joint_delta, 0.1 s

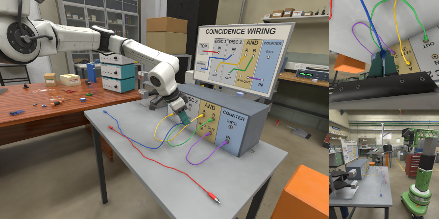R joints -22 92 104 109 -61 -55 -56, 769 -284 149, 39 -35 -85, 67 74 0, 11. Torso joints 506. Base. Camera 187 -531 457, 79 48 -39, 54 -84 5

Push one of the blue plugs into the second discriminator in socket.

R492501493464503474452489 T499 B500500500
